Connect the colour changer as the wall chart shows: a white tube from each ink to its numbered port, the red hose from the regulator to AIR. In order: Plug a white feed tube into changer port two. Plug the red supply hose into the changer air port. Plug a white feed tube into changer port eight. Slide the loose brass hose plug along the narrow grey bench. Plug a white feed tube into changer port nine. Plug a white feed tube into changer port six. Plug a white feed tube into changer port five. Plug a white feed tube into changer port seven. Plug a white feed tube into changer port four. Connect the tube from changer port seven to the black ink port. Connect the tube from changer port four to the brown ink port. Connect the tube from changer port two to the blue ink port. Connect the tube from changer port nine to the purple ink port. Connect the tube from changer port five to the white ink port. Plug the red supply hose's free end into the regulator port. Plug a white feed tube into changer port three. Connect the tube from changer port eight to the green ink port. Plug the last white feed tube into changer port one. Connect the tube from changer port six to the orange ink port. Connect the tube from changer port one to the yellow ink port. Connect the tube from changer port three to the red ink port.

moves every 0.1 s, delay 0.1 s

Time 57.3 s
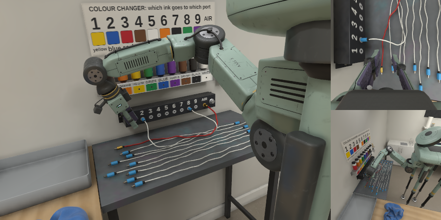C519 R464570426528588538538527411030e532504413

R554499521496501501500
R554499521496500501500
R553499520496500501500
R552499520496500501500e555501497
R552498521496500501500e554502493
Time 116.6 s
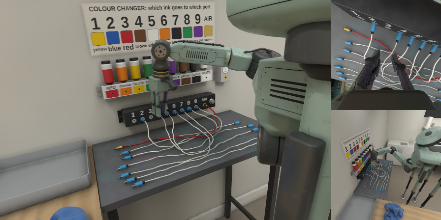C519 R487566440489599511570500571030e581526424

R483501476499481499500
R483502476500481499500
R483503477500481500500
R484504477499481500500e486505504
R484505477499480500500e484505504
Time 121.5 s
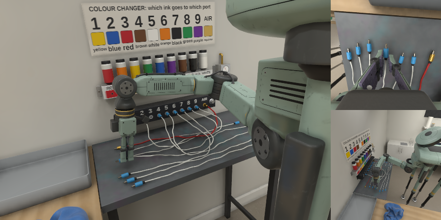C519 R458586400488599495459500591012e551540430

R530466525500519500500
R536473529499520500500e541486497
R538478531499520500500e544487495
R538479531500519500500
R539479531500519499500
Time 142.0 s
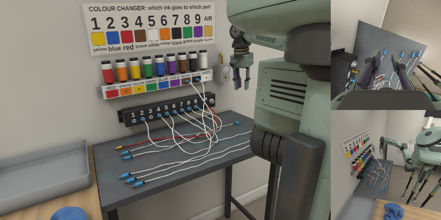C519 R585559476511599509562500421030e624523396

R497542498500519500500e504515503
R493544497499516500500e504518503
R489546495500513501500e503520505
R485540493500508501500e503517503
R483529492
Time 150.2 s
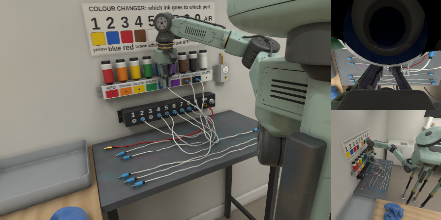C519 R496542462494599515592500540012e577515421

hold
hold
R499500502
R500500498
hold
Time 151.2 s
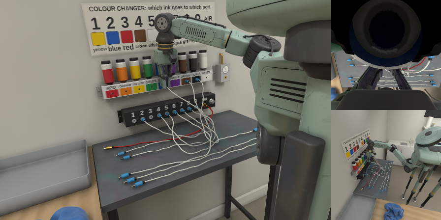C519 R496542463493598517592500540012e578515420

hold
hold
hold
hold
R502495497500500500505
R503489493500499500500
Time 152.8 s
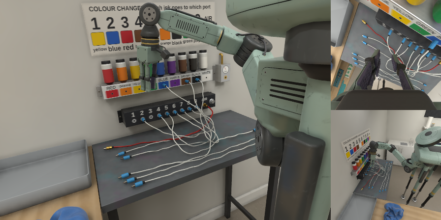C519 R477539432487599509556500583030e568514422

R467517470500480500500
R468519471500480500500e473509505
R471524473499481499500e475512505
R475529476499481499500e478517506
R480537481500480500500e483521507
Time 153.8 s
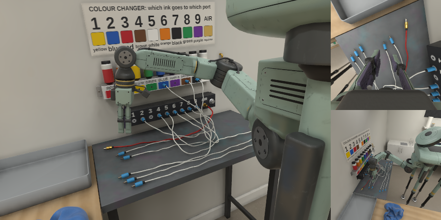C519 R457571413487599499492500600030e551531428

R500538500500485499500e501522504
R500531500500488500500
R501521500
R501514500500498500500
R500507500
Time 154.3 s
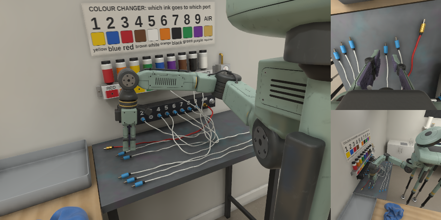C519 R457588413488599496472500596030e552543430

hold
hold
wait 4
R500505500500499500488
R500511500500497500500
R499518499500496500500
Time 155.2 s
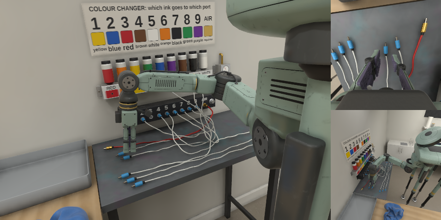C519 R457590413488599496471500596028e552545431

R499520499500497500500
R500517500
R500511500
R500505500
R500502500
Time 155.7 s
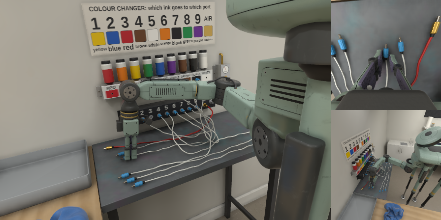C519 R457598413488599496467500594018e552549431

R500502500500500500482
hold
hold
hold
hold
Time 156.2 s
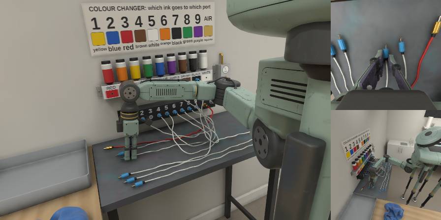C519 R457598413488599495467500594012e552549431

hold
hold
hold
R500495501e501495500
R500488501e499488499
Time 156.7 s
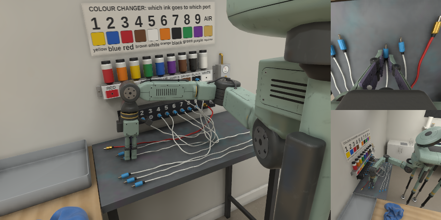C519 R457598413488599495467500594012e552549431

R500473500500504500500
R500462499500508500500
R499451500500513500500
R500448500500517500500e496468495
R500445501500519500500e498466494
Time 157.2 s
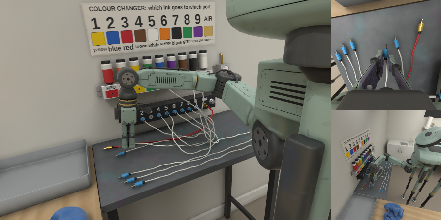C519 R457580413487599497481500598012e551537429

R500446501500519500500e497466492
R501446501500519500500e497468491
R505447503500519500500e500468490
R513451509500519500500e509472491
R522457517500519500500e518476492
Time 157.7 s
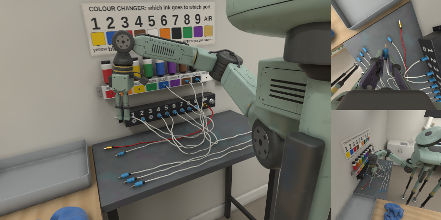C519 R458551414486599502516500599012e552520425

R532468524500519500500e528483494
R539477528500519500500e535489495
R543484531500519500500e539494496
R544488532500519500500e538495495
R544491532500519500500e537497494
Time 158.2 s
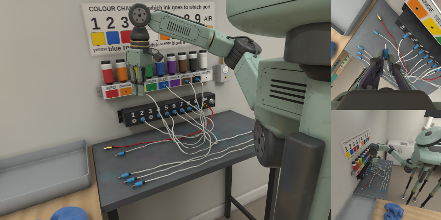C519 R477538427487599506548501588012e569514422

R545493532501520500500e536498492
R545495532501519500500e534498491
R544497532500519499500e531500491
R545498533500519499500e530501491
R543501533500519500500e527502491
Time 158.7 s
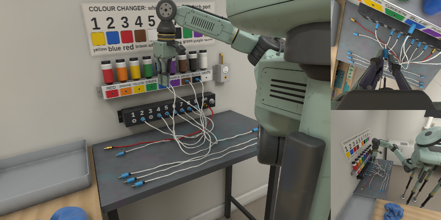C519 R498535442489599511573500569012e584514418

R536507534501518500500e521503493
R524514535501517500500
R508517530501513499500
R498517524500509499500
R493511515
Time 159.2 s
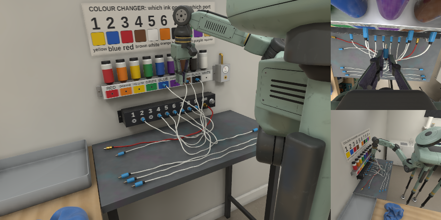C519 R513540460494599514591500542012e591517417

R494505510
R497501505501500501500
hold
hold
hold
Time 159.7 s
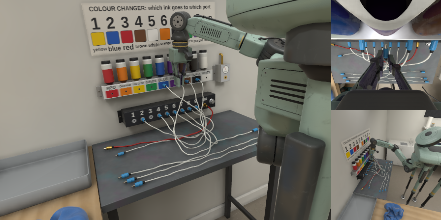C519 R511542464493599514592500540012e589518418

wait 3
R499499503
R498499505
R497500506
R497500506
R498500506
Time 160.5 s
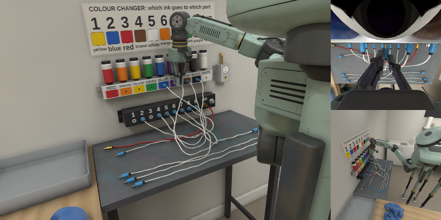C519 R510542466493599514592500540012e587518419

R498500505
R498500504
R499500503
hold
hold
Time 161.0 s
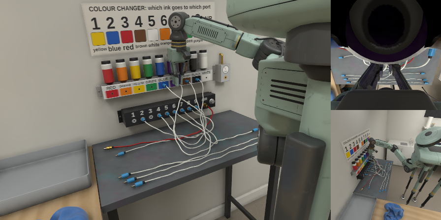C519 R510542467493599514591501540012e586518419

R498500504502500500500
R497500506503500501500e500496499
R496500508
R496500509
hold
hold
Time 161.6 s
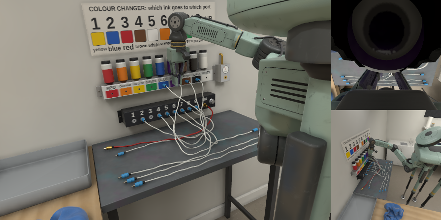C519 R509542469493599515591500541012e585517419

R499500502
R501500499
R501500498502501501500
hold
hold
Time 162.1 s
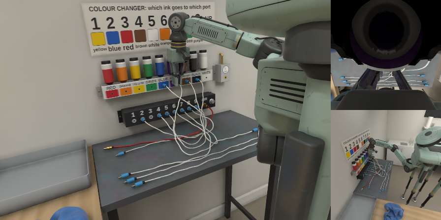C519 R509542469493598516592500540012e587517419

R501499499500500500513
hold
hold
hold
hold
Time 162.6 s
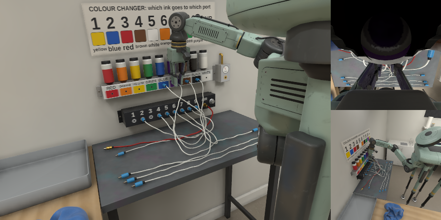C519 R509542468492598517592500540025e587517419

hold
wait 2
R501495497500500500505
R503488492500501500500
R509480484500505500500
R517476478499510500500
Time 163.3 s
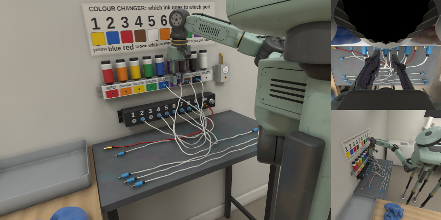C519 R511538465493598517593500537030e588515417

R531480478499515500500e523485482
R543487484499519500500e532489479
R551495491499520500500e535495478
R553498495499520499500e534499478
R554500497498520499500e532501478
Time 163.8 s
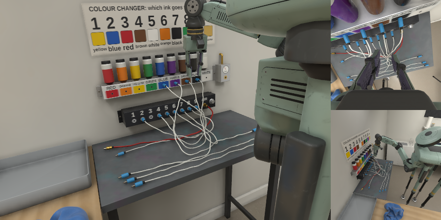C519 R532532458499598518600500506030e604511407

R553501497498520500500e531501477
R554503497499520500500
R553505497499520500500
R553507497499521499500
R553509498499521500500e525504475
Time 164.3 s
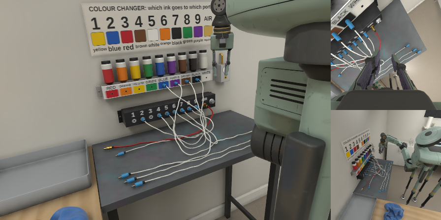C519 R560533456504599516595501470030e620513394

R551510497499520500500e523504474
R552512497499520500500e522506474
R551515497499520500500e521509476
R548518498499519500500e519510478
R542527497499519500500e516504475
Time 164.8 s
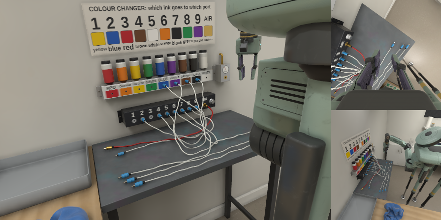C519 R586540454508599512579501439030e631517381

R536536497499520500500e514501473
R524544497500520500500e511504481
R513549498500520500500
R504552499500520500500
R498552499500519500500
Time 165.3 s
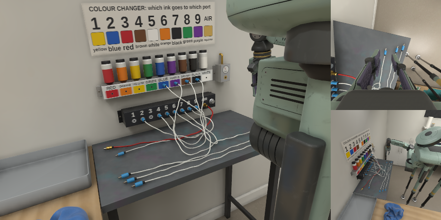C519 R597561453511599508555500416030e636520373

R493552497500516500500e505517503
R489549494500512501500e504515502
R484542492500507501500
R482530492
R484517493
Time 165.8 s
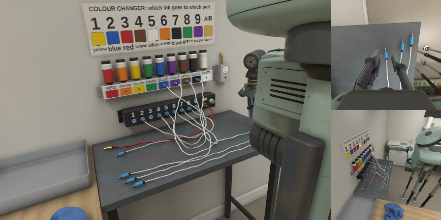C519 R591586450512599505535500406030e639530375

R488509495500500500500
R494503497
hold
R500500500
hold
hold
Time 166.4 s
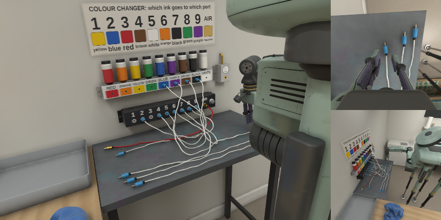C519 R588589449512599505535500406030e639531376

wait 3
R501505500500498500488
R501510499500496500500
R501517499500495500500
R501520499500495500500
R501517500500496500500e502507499
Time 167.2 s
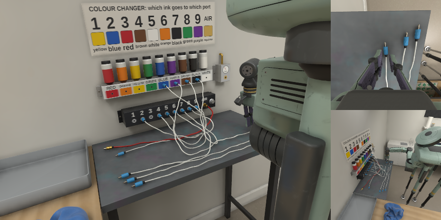C519 R588593448512599505539500408018e639534376

R500511500e500501500
R500505500
hold
hold
R500502500500500500482
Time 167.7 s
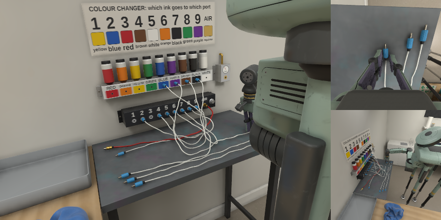C519 R589598448512599506542500409018e640536376

hold
hold
R500501499
hold
hold
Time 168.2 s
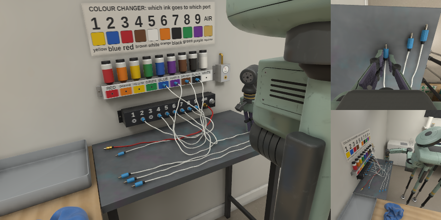C519 R588598449512599506542501409012e640536376

hold
hold
R502495501
R505489502
R508478504500495500500
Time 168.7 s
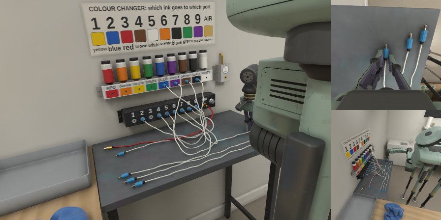C519 R589596449512599506542500409012e640535375

R508470506500490500500
R505466508500485500500
R501466509500482499500e496486501
R496468509500481499500
R491468510500481499500
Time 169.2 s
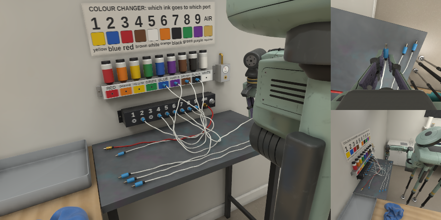C519 R591579453510599509565500424012e638529375

R485470511500481500500
R481472511500481500500
R479475511500481500500e489490515
R478475511501480499500e488489515
R478475511501480500500e487491516
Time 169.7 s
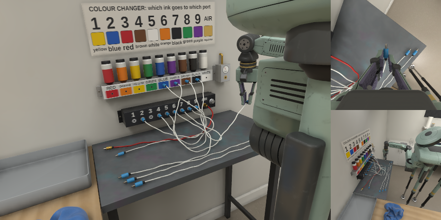C519 R582565458507599512587500451012e633524383

R478474511501481500500e487492516
R478475511500481500500e486492517
R477475511500481500500e485492517
R478475511500481500500e484493517
R478475511501481500500e484493516
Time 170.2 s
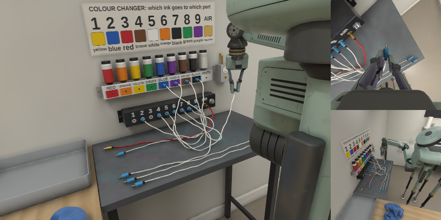C519 R570551464502599514599500484012e625520392

R478475511501481500500e483493516
R477475511501481500500e481492516
R477477512500481500500e480492516
R478480514501481500500
R479489517501481500500
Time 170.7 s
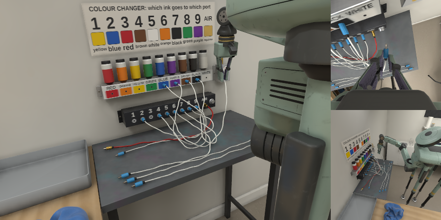C519 R559540470497599514599500515012e617517399

R482501520501483500500
R487510520500487500500
R491512517501490500500
R494509513
R495504510
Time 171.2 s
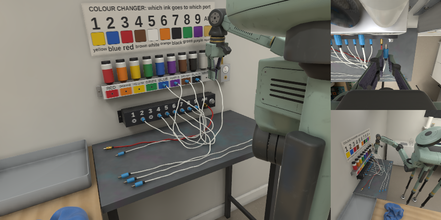C519 R552542480494599514592500540012e608520409

R498500506500500500500
R499500502
hold
hold
hold
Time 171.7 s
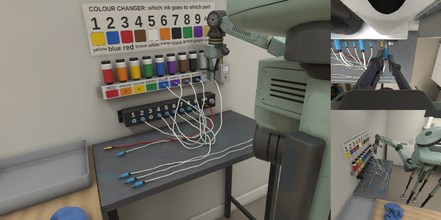C519 R551542481494599514592500540012e607520409

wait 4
R499500503e498497500
R497500505e496496500
R496500506
R497500507
R497500507
R498500505
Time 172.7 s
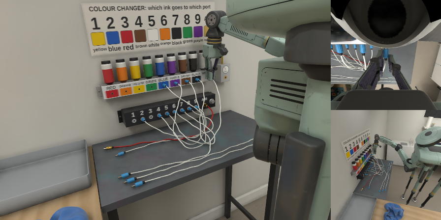C519 R550542483494599514592500540012e605519410

R498500504
hold
hold
hold
R498500504502500501500
R497500506503500502500
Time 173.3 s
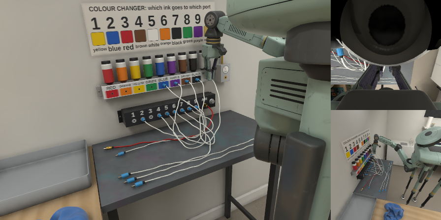C519 R549542485494599514592500540012e603519411

R496500508
R496500509503500501500
R496500508
hold
hold
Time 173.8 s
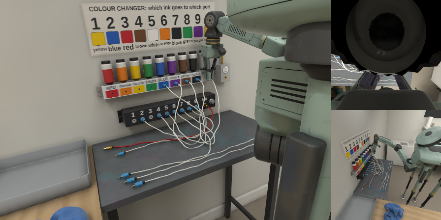C519 R549542486493599515592500540012e603519412

R499500502
R500500498
R501500498
hold
hold
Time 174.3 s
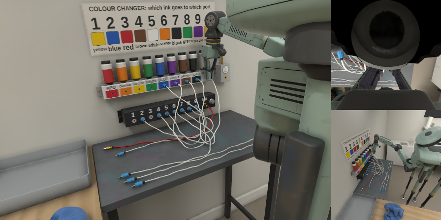C519 R549542486493598517592500540012e604520411

R500500498499500500513
hold
hold
hold
hold
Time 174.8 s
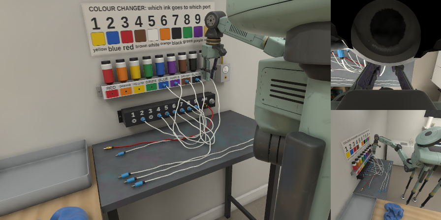C519 R549542485493598516592500540025e604520411

hold
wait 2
R502495497500500500505
R504490492
R508484481500497500500
R511481470500494500500e518491483
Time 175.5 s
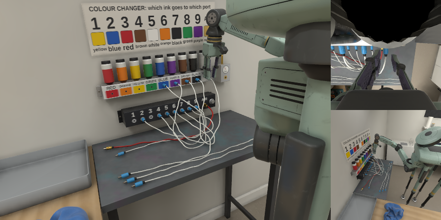C519 R550540483493598516592500540030e605519410

R509481459500491500500e522491479
R501485453499490499500e520494480
R485491454499489499500e511496488
R470495457499489499500e501496497
R460498461499489499500e493496504
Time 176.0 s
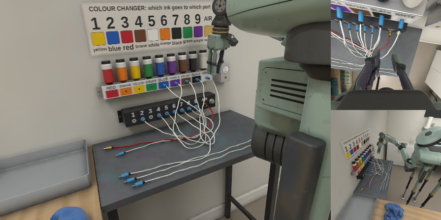C519 R549532462491598516584499555030e614516401

R456499464499488499500e487495508
R454500465499488500500e483494510
R454500465499488500500e481493511
R454500465499489500500e478492512
R455500466499489499500e475491512
